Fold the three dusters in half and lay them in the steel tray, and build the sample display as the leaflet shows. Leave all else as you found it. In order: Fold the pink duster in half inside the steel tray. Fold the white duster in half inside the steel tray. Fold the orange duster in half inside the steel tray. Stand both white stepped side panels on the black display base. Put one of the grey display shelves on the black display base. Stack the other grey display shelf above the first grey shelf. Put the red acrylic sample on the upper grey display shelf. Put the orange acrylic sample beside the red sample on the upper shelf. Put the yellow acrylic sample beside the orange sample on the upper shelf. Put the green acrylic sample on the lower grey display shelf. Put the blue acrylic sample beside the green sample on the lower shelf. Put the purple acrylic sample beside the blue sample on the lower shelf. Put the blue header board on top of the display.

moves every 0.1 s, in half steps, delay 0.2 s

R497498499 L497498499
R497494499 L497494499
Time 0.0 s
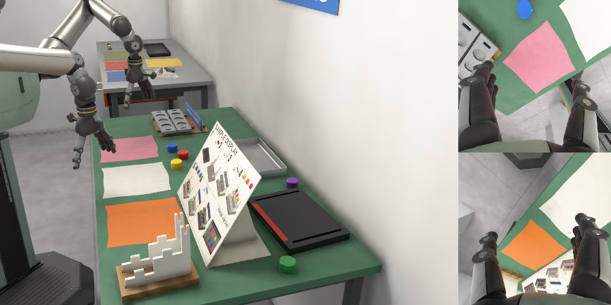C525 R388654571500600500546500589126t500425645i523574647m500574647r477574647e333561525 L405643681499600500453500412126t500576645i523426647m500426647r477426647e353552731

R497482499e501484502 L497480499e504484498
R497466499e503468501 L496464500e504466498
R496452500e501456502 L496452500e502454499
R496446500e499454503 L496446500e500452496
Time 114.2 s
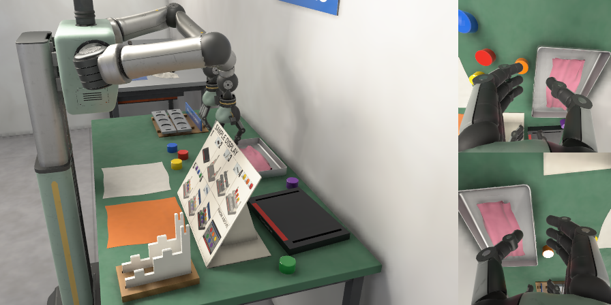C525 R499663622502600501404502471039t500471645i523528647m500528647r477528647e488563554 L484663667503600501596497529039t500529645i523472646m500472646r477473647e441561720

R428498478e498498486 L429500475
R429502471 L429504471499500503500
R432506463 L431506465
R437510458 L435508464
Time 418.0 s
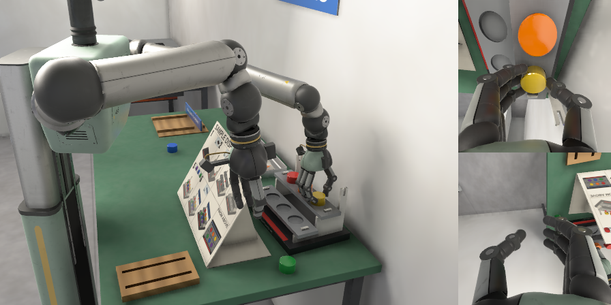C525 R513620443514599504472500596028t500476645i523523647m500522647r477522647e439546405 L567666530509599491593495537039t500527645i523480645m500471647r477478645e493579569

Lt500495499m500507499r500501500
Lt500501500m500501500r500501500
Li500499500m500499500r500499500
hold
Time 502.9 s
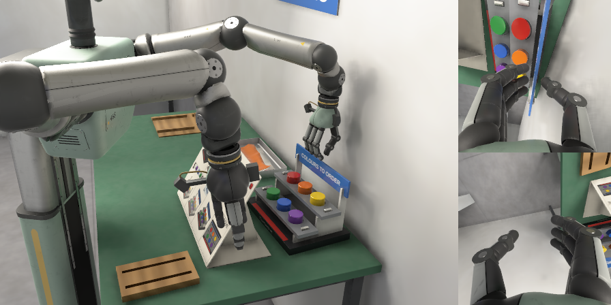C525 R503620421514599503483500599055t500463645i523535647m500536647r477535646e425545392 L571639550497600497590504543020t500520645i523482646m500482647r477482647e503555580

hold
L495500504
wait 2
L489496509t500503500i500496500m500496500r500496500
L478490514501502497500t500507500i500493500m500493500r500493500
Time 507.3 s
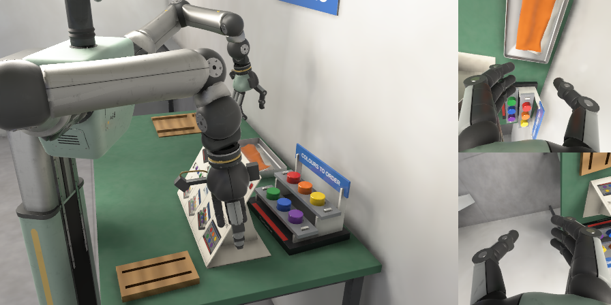C525 R503620421514599502483500599055t500463645i523535647m500536647r477535646e426545392 L520630618522597510587476543065t500542645i523459647m500460647r477459647e454552662

done
